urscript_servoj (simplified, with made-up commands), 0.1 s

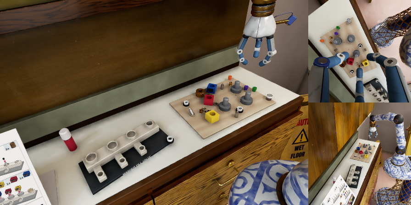R joints 28 9 -22 102 -2 69 -146, 319 -310 245, -6 -7 -100, -13 99 -6, 47, tips 0 -38 147, 25 14 147, -25 14 147. Torso joints 586. Base. Camera 198 358 562, 53 -58 -62, -78 -61 -9
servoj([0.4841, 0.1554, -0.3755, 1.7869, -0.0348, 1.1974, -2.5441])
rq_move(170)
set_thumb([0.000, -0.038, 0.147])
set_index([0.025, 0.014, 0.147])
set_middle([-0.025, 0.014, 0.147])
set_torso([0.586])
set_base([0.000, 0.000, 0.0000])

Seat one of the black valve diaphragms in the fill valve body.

servoj([0.6654, 0.2388, -0.1773, 1.8809, -0.0125, 1.0155, -2.5803])
rq_move(193)
set_thumb([0.000, -0.026, 0.147])
set_index([0.021, 0.012, 0.147])
set_middle([-0.021, 0.012, 0.147])
set_base([0.000, 0.000, -0.0001])
